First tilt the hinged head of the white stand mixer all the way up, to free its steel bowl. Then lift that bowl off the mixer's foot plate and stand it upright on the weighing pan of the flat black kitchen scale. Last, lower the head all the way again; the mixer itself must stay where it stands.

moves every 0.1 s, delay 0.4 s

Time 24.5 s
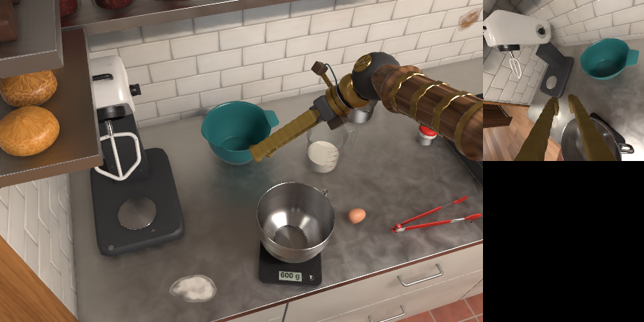C552 R508697417434575503559550563027

R471478503486510507500
R470478503486511507500
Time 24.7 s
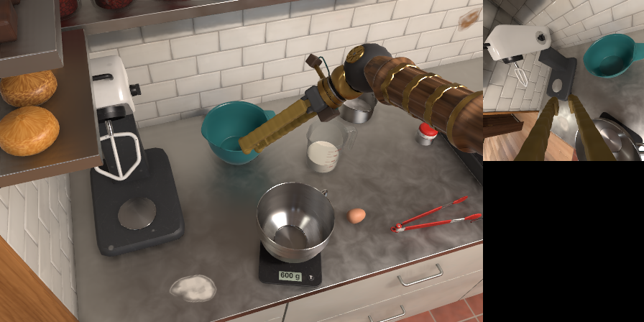C552 R502692418431572500561559553027

R470478504486511506500
R470478504486510506500
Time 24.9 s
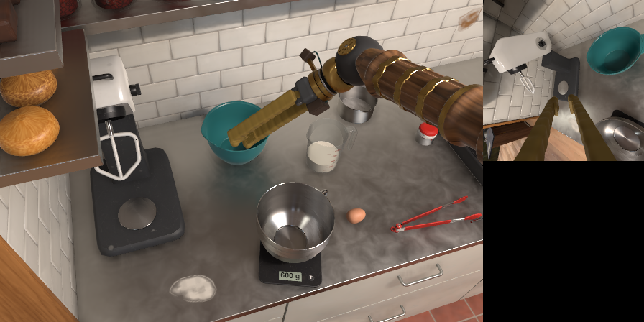C552 R495687419428570499563566541027

R471478503486510507500
R471477503486511507500
